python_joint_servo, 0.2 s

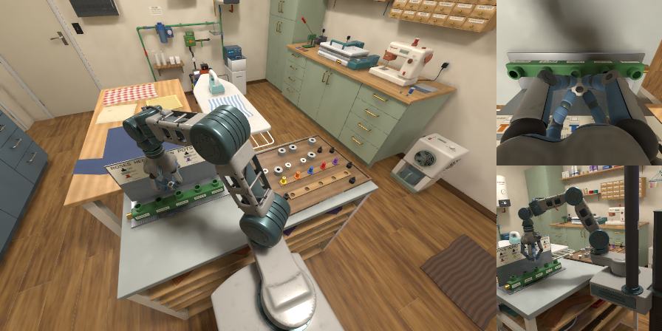R joints 3 -42 19 92 1 69 -8, 538 235 148, 0 -1 -100, 70 72 0, 22, tips 0 -19 156, 20 0 157, 0 22 157, -21 0 157. Torso joints 590. Base. Head -23 46. Camera 14 132 703, 64 -27 -72, -39 -92 0
arm.servo_j([0.059, -0.727, 0.325, 1.612, 0.009, 1.209, -0.139])
arm.gripper.move(0.022)
arm.move_thumb(0.000, -0.019, 0.156)
arm.move_index(0.020, 0.000, 0.157)
arm.move_middle(0.000, 0.022, 0.157)
arm.move_ring(-0.021, 0.000, 0.157)
torso.move(0.590)
base.move(0.000, 0.000, 0.000)
head.move(-0.401, 0.799)

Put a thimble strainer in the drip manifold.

arm.servo_j([-0.051, -0.686, 0.416, 1.480, 0.007, 1.244, -0.069])
arm.gripper.move(0.007)
arm.move_thumb(0.000, -0.010, 0.152)
arm.move_index(0.005, 0.000, 0.149)
arm.move_middle(0.000, 0.008, 0.150)
arm.move_ring(-0.007, 0.000, 0.150)
